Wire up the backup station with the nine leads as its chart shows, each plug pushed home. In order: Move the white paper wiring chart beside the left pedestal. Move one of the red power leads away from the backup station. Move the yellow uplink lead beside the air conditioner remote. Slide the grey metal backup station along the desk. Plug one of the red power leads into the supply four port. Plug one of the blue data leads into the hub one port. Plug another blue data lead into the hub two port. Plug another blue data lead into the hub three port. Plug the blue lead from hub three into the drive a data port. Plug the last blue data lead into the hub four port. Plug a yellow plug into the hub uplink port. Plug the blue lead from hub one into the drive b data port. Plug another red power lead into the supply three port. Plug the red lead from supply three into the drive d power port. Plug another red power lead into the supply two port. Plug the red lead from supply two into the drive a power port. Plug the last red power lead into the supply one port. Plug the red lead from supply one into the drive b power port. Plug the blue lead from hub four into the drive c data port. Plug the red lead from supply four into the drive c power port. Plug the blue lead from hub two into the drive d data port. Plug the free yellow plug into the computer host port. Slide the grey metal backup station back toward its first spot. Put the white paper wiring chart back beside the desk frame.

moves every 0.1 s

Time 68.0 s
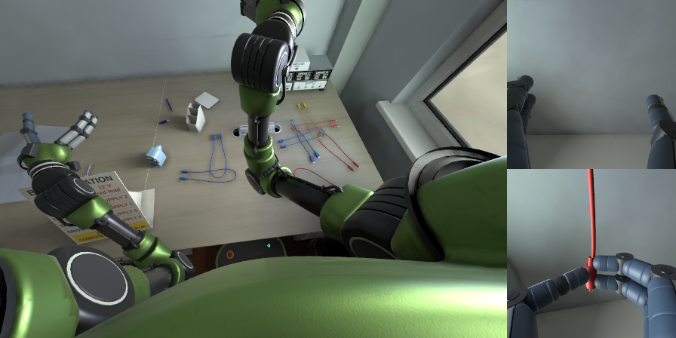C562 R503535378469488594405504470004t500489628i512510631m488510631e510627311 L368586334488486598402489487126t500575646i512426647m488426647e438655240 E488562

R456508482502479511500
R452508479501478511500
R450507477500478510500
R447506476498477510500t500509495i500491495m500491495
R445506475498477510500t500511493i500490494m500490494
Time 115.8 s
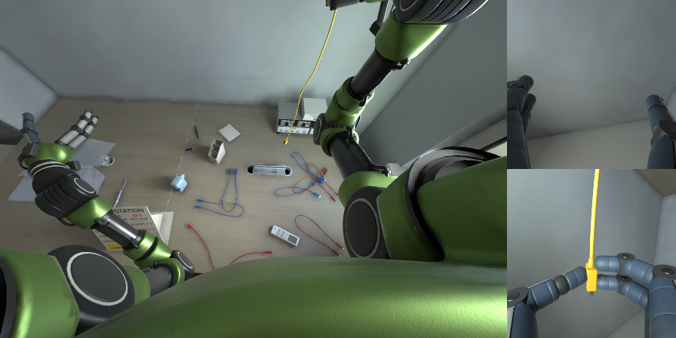C562 R541535381444531577424517437006t500488629i512511630m488511630e563605341 L368586334488487598402489487126t500575646i512426647m488426647e438655239 E488562

R437495487502486503500
R437496484502487504500
R438496482503487504500t500506496m500496498
R438496480503487505500
R439497478503487505500
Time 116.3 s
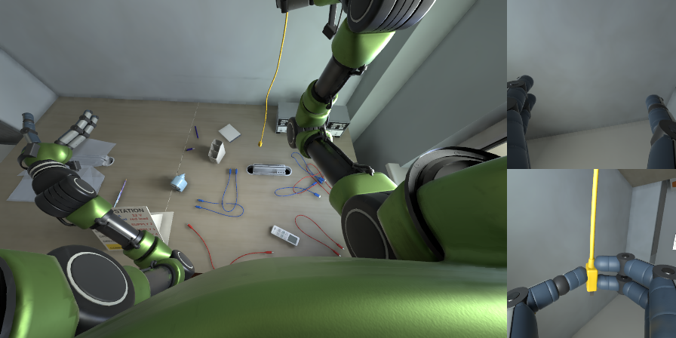C562 R512533373427524564437515424005t500488629i512511630m488511630e542606340 L368586334488487598402489487126t500575646i512426647m488426647e438655239 E488562

R440497475502487506500
R441497473502488507500
R442497471502488508500
R443498470502488508500
R444497469502489509500
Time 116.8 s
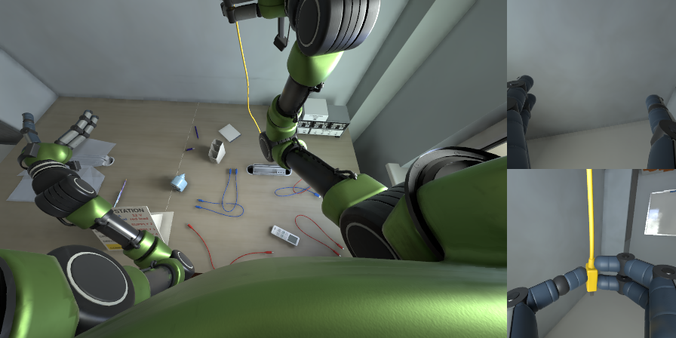C562 R485532361414513550451511413005t500489628i512511630m488511630e520610332 L368586334488487598402489487126t500575646i512426647m488426647e439655239 E488562

R444497467502489509500
R445497465501490510500
R446498464500491510500
R446498463500491511500
R447498463500492511500
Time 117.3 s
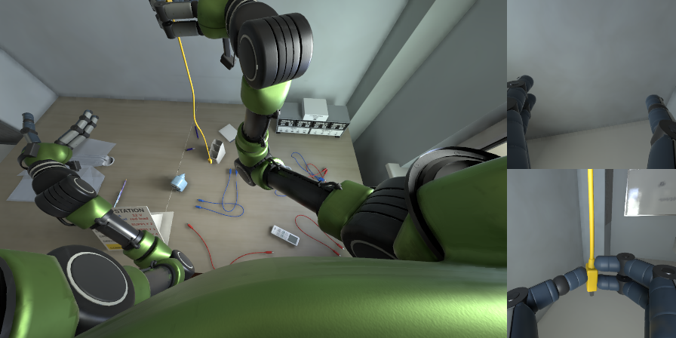C562 R462531347407500538462506408005t500489628i512511630m488511630e502617315 L368586334488487598402489487126t500575646i512426647m488426647e439655240 E488562

R447498462500493511500
R448498461500494510500
R449499461500495509500
R452499462501496508500
R455499463501497507500
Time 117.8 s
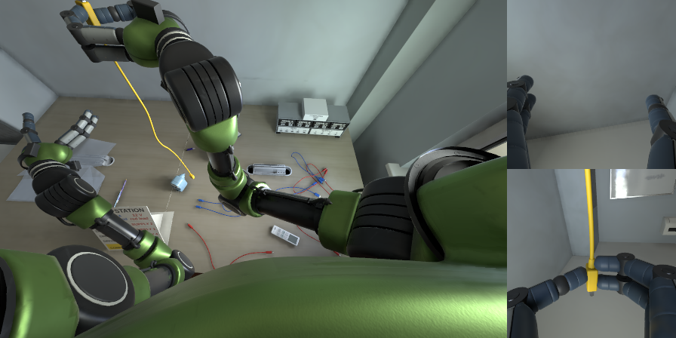C562 R438530330405487529470500404005t500489628i512511630m488511630e491623293 L368586334488486598402489487126t500575646i512426647m488426647e439655240 E488562

R458499465501497505500
R462500468501496503500
R468500473500495500500
R473499477500495499500
R477499480499495498500
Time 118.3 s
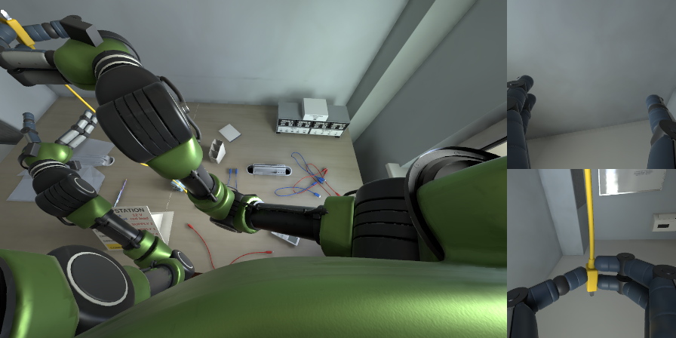C562 R421530316404483523476500403005t500489628i512511630m488511630e486623281 L368586335488486598402489487126t500575646i512426647m488426647e439655240 E488562

R480499482499495498500
R482499483499496498500
R484499484500496498500
R490499488
hold
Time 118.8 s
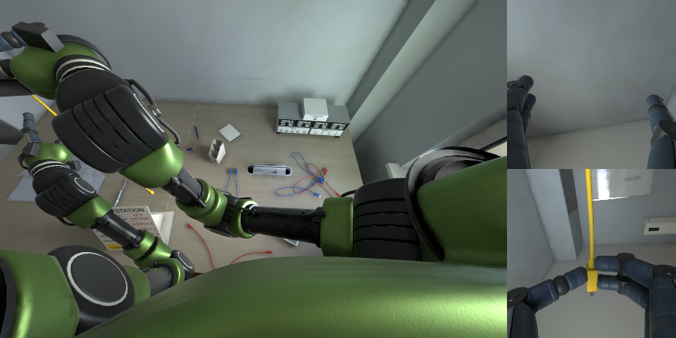C562 R412530309402486518482500402005t500489628i512511630m488511630e483621277 L368586335488486598402489487126t500575646i512426647m488426647e439655240 E488562

hold
hold
hold
hold
R503499499
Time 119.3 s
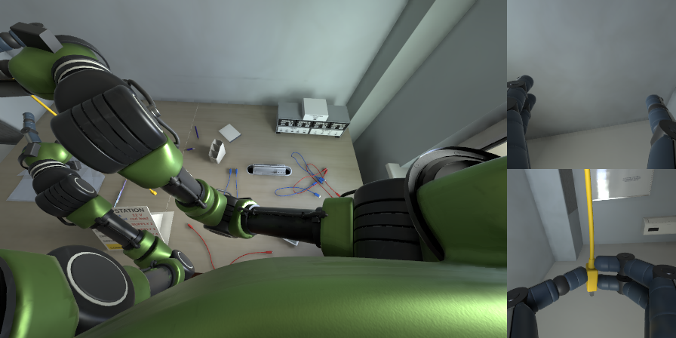C562 R412530309402487517483500402005t500489628i512511630m488511630e482621276 L368586335488487598402489487126t500575646i512426647m488426647e439655240 E488562

hold
hold
R503499499
hold
hold
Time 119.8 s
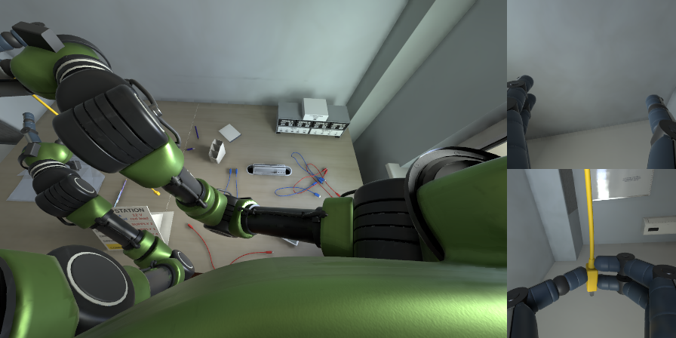C562 R412530309402487517483500402005t500489628i512511630m488511630e482621277 L368586335488486598402489487126t500575646i512426647m488426647e439655240 E488562

hold
hold
hold
hold
B497501499
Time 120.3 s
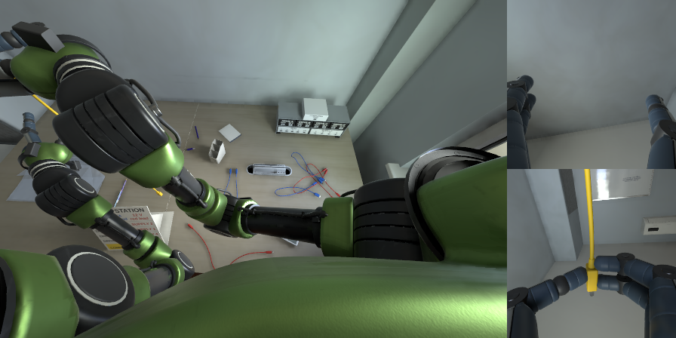C562 R412530309402487517483500402005t500489628i512511630m488511630e483621277 L368586335488486598402489487126t500575646i512426647m488426647e439655240 E488562

B487505498
B474510495
B462515493
B453519492
B447522491
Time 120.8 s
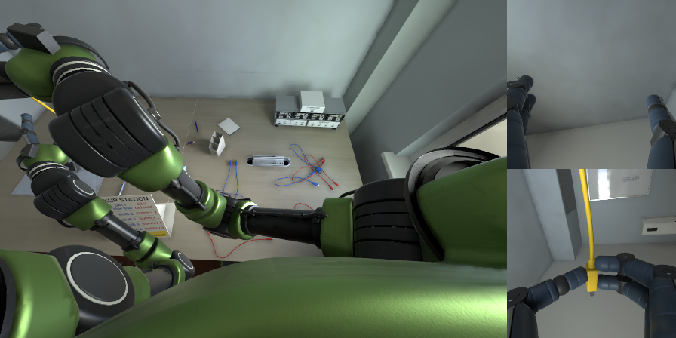C562 R412530307402486517483500401005t500489628i512511630m488511630e482621274 L368586333488487598402489487126t500575646i512426647m488426647e439655237 E488562

B445522490
B448521490
B455519491
B464515493
Rt500506498i500494497m500495497 B476510496
